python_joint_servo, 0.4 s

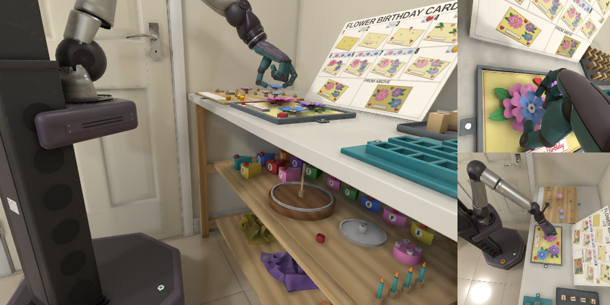R joints 27 23 -22 103 -20 24 44, 408 -396 837, 0 1 -100, 30 -96 -1, 28, tips 16 15 108, 17 74 109, 6 43 69, -10 41 62, -21 40 56. Torso joints 505. Base. Camera -352 -697 901, 81 50 -31, 52 -85 0
arm.servo_j([0.466, 0.406, -0.383, 1.793, -0.347, 0.417, 0.774])
arm.gripper.move(0.028)
arm.move_thumb(0.016, 0.015, 0.108)
arm.move_index(0.017, 0.074, 0.109)
arm.move_middle(0.006, 0.043, 0.069)
arm.move_ring(-0.010, 0.041, 0.062)
arm.move_little(-0.021, 0.040, 0.056)
torso.move(0.505)
base.move(0.000, 0.000, 0.000)

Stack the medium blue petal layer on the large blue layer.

arm.servo_j([0.927, 0.381, -0.150, 1.805, -0.156, 0.324, 0.306])
arm.gripper.move(0.013)
arm.move_thumb(0.016, 0.017, 0.108)
arm.move_index(0.018, 0.068, 0.107)
arm.move_ring(-0.010, 0.041, 0.061)
